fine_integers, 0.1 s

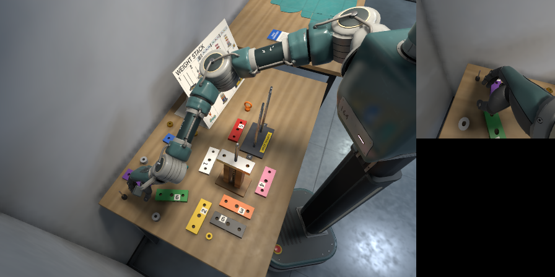R 677 -52 85, 26 24 -93, 69 -72 0, 39, tips 15 19 124, 24 74 125, 7 74 126, -10 40 66, -21 39 60. Base. Camera 461 298 868, -5 -57 -82, -99 14 -4
67675,-5175,8468,-27558,-11018,-5095,3947,1509,1940,12439,2361,7407,12532,655,7367,12556,-994,4023,6633,-2100,3940,5954,0,0,0

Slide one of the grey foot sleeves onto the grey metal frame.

64847,-2458,8215,-27553,-11025,-5089,3936,1520,1924,12440,2385,7339,12533,652,7368,12549,-1029,4031,6649,-2152,3943,5952,6,-2,3
